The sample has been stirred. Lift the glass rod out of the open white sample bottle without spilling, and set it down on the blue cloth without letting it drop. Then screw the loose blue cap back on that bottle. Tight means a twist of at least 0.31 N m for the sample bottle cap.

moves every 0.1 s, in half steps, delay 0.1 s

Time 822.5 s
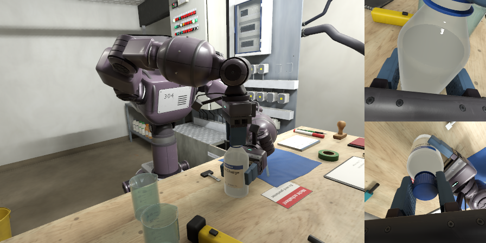C514 R534550390500600501516499599033e458487429 L529574386433517428426499568064e576559505

R501502498496612500500
R499502497497612501500e514482512
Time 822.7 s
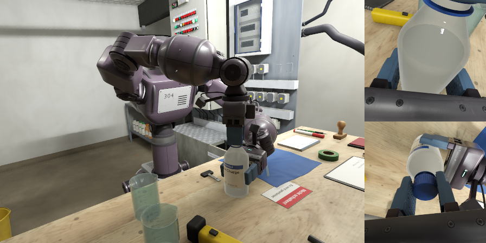C514 R534550390500600501554499584033e459485430 L529574386433517428426499568064e576559505

R499502497497612501500
R499502497497612501500
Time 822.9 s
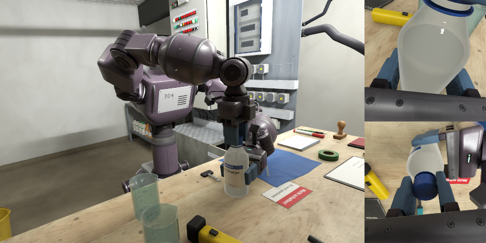C514 R534551390500600501577499564033e460484431 L529574386433517428426499568064e576559505

R499502497497610501500e516480516
R499502497497610501500
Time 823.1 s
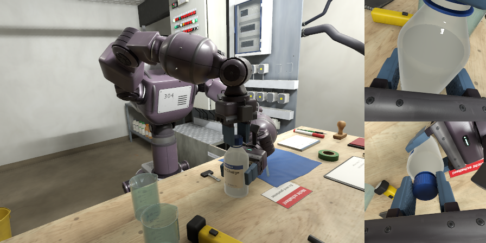C514 R534551390501600501598499518033e462481433 L529574386433517428426499568064e576559504

R499500497496608503500
R499500497496604503500
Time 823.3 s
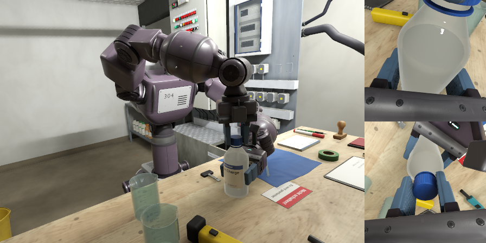C514 R534551390501600501598499478033e463480434 L529574386433517428426499568064e576559504

R498500499497596501500e503498502
R498500499499586502500e488514489
